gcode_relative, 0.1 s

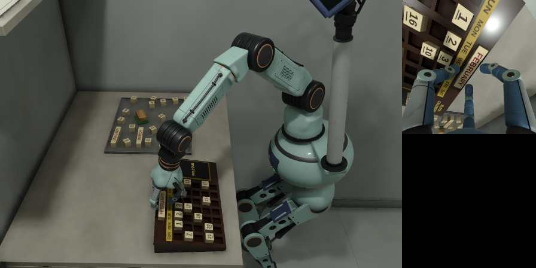R 484 357 83, 17 -3 -99, 99 -2 17, 46, tips 0 -29 147, 27 16 146, -28 16 146. Base. Camera 443 1186 960, -7 -80 -60, -100 7 2

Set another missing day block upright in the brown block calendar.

G91 G1 X0.2 Y-9.2 Z4.6 A0.0 B0.0 C-0.5 S45.8
